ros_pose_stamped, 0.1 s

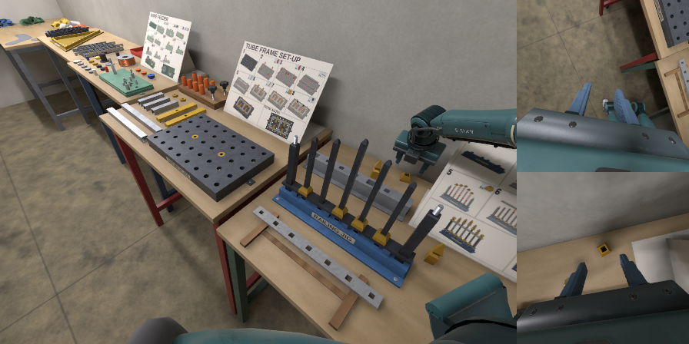R 474 -673 89, 18 -40 -90, -90 -43 1, 60. L 386 268 332, 34 -6 -94, -17 -99 0, 43. Base. Head -21 42. Camera 108 -30 570, 69 -26 -67, -35 -94 0
right_pose: {position: {x: 0.4739, y: -0.6735, z: 0.0887}, orientation: {x: 0.825, y: -0.519, z: 0.187, w: 0.124}}
right_gripper: {position: 0.0596}
left_pose: {position: {x: 0.3857, y: 0.2679, z: 0.3319}, orientation: {x: 0.981, y: -0.084, z: 0.175, w: 0.014}}
left_gripper: {position: 0.0427}
base: {forward: 0.0000, left: 0.0000, turn_left: 0.000}
head: {pan: -0.361, tilt: 0.734}

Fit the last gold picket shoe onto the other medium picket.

right_pose: {position: {x: 0.4805, y: -0.6928, z: 0.0696}, orientation: {x: 0.804, y: -0.548, z: 0.191, w: 0.129}}
left_pose: {position: {x: 0.3856, y: 0.2680, z: 0.3318}, orientation: {x: 0.981, y: -0.084, z: 0.174, w: 0.014}}
base: {forward: 0.0001, left: -0.0001, turn_left: 0.000}
